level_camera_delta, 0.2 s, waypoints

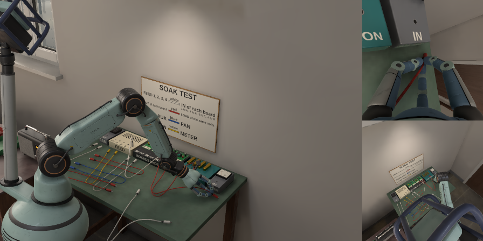R 167 1102 1453, 78 61 -10, 19 -39 -90, 2, tips 0 -8 146, 9 5 147, -8 3 146. Base. Camera 1131, 1 45 89, 100 -3 0

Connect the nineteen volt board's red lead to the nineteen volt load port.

R501484500501497504498t500501499i487493492m503500499 B500500500
